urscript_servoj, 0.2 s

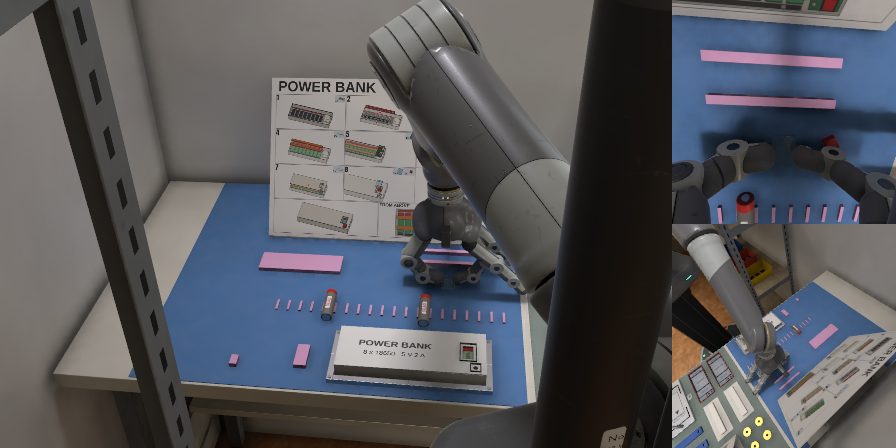R joints -17 61 -31 87 23 51 71, 668 -56 5, -2 -5 -100, -38 -93 5, 15, tips 0 -20 158, 30 124 157, 0 17 160, -30 124 157. Torso joints 819. Base. Camera -308 340 860, 80 -17 -57, -24 -97 -5
servoj([-0.3037, 1.0619, -0.5468, 1.5099, 0.3979, 0.8907, 1.2430])
rq_move(231)
set_thumb([0.000, -0.020, 0.158])
set_index([0.030, 0.124, 0.157])
set_middle([0.000, 0.017, 0.160])
set_ring([-0.030, 0.124, 0.157])
set_torso([0.819])
set_base([0.000, 0.000, 0.0000])

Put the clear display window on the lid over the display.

rq_move(255)
set_thumb([0.000, -0.020, 0.157])
set_index([0.030, 0.119, 0.161])
set_middle([0.000, 0.013, 0.159])
set_ring([-0.030, 0.118, 0.163])
set_base([0.000, 0.000, 0.0002])
